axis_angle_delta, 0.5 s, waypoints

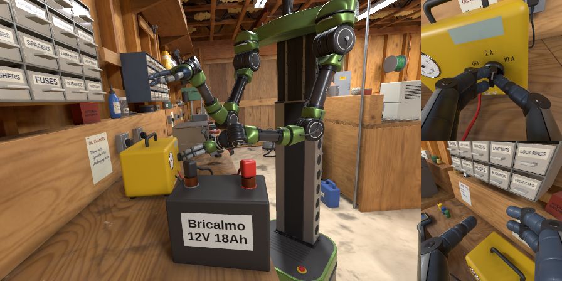R 728 -160 1276, 96 -4 -27, 0 -99 12, 42, tips 0 -30 145, 12 29 146, -12 29 147. L 624 -180 973, 81 -53 -25, -59 -74 -33, 4, tips 0 11 145, 12 -10 147, -12 -10 146. Camera 1124 485 1194, -69 -70 -19, -70 71 -7

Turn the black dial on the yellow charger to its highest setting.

right position: 0.1 0.0 0.0; gripper: 4.2; thumb: 0.0 0.0 0.0; index: 0.0 0.0 0.0; middle: 0.0 0.0 0.0
left position: 0.0 0.0 -0.3; rotation: 0.71 -0.70 0.00 40.3; gripper: 0.0; thumb: 0.0 -1.5 -0.7; index: 0.0 1.2 -0.5; middle: 0.0 0.9 -0.4
